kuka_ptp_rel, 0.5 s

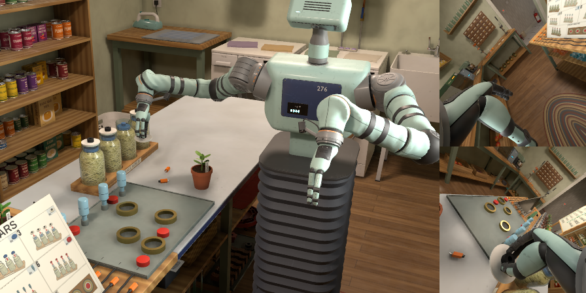R joints -49 37 66 104 124 -96 -23, 76 -612 188, 1 0 -100, 99 13 1, 17, tips 12 24 104, 17 54 106, 3 54 105. L joints 71 39 -42 98 85 -117 96, 554 109 323, 0 0 -100, -100 0 0, 81, tips 13 10 103, 18 -89 104, 3 -90 105. Torso joints 314. Base. Camera 1678 261 901, -87 -31 -39, -34 94 2

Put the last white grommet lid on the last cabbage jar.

R: PTP_REL {A1 -2.49, A2 7.76, A3 9.72, A4 -25.71, A5 -1.00, A6 0.61, A7 0.88}
R: GRIP(1.9)
L: PTP_REL {A1 -0.14, A2 0.01, A3 0.00, A4 0.02, A5 -0.14, A6 0.13, A7 -0.09}
